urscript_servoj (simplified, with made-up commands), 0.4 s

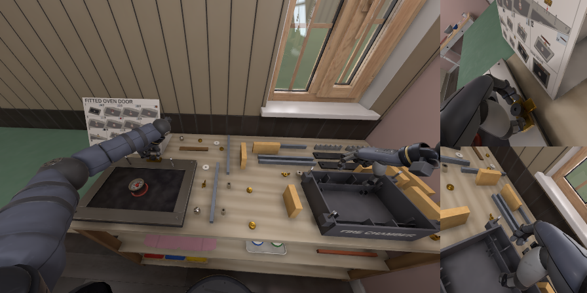R joints 53 81 -49 101 97 -61 -20, 508 -401 185, 0 0 -100, 82 57 0, 63, tips 15 8 124, 23 86 126, 6 86 125, -10 40 66, -21 39 60. L joints 67 44 -74 73 42 -102 116, 599 424 61, 0 0 -100, 2 -100 0, 33, tips 15 -23 124, 24 -71 125, 6 -71 125, -10 -40 66, -21 -39 60. Torso joints 659. Base. Head 8 42. Camera 133 12 597, 73 11 -67, 14 -99 0
right: servoj([0.9337, 1.4113, -0.8519, 1.7623, 1.6974, -1.0638, -0.3425])
right: rq_move(88)
right: set_thumb([0.015, 0.008, 0.124])
right: set_index([0.023, 0.086, 0.126])
right: set_middle([0.006, 0.086, 0.125])
right: set_ring([-0.010, 0.040, 0.066])
right: set_little([-0.021, 0.039, 0.060])
left: servoj([1.1747, 0.7723, -1.2956, 1.2724, 0.7274, -1.7870, 2.0260])
left: rq_move(167)
left: set_thumb([0.015, -0.023, 0.124])
left: set_index([0.024, -0.071, 0.125])
left: set_middle([0.006, -0.071, 0.125])
left: set_ring([-0.010, -0.040, 0.066])
left: set_little([-0.021, -0.039, 0.060])
set_torso([0.659])
set_base([0.000, 0.000, 0.0000])
set_head([0.1440, 0.7350])

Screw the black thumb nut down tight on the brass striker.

right: rq_move(87)
right: set_thumb([0.015, 0.007, 0.124])
left: servoj([1.1746, 0.7727, -1.2955, 1.2734, 0.7276, -1.7870, 2.0258])
left: rq_move(190)
left: set_thumb([0.015, -0.027, 0.124])
left: set_index([0.024, -0.067, 0.125])
left: set_middle([0.006, -0.066, 0.125])
set_base([0.000, 0.000, 0.0002])
